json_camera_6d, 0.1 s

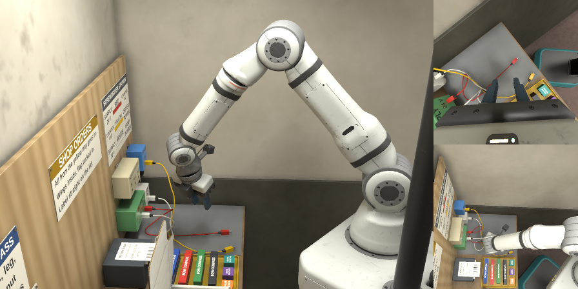R -45 168 1381, 21 70 69, 81 27 -52, 34. Camera 856, -1 -91 -41
{"arm": {"position": [-0.045, 0.168, 1.381], "rotation": [0.543, -0.668, 0.510, 0.813, 0.266, -0.517], "gripper": 0.034}}

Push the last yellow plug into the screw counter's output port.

{"arm": {"position": [-0.028, 0.186, 1.368], "rotation": [0.648, -0.677, 0.349, 0.677, 0.301, -0.672], "gripper": 0.034}}
